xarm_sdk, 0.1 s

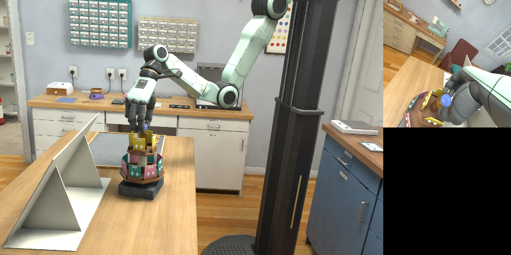R 589 255 248, 0 -1 -100, 50 86 -1, 38, tips 19 27 148, 31 84 150, 8 84 150, -13 48 80. Base. Camera 639 1329 601, -19 -93 -31, -98 18 6
arm.set_servo_cartesian([589.1, 254.7, 248.0, -179.6, 0.4, 149.8])
arm.set_gripper_position(277)
arm.move_thumb(19.1, 27.5, 148.5)
arm.move_index(30.5, 83.7, 150.2)
arm.move_middle(8.5, 84.4, 149.9)
arm.move_ring(-13.3, 48.2, 79.5)
base.move(0.0, 0.0, 0.0)

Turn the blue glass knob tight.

arm.set_servo_cartesian([590.4, 254.4, 248.9, -179.9, 0.0, 171.3])
arm.set_gripper_position(214)
arm.move_thumb(19.1, 32.5, 148.5)
arm.move_index(30.5, 77.7, 150.2)
arm.move_middle(8.5, 79.4, 149.9)
arm.move_ring(-13.3, 48.5, 79.0)
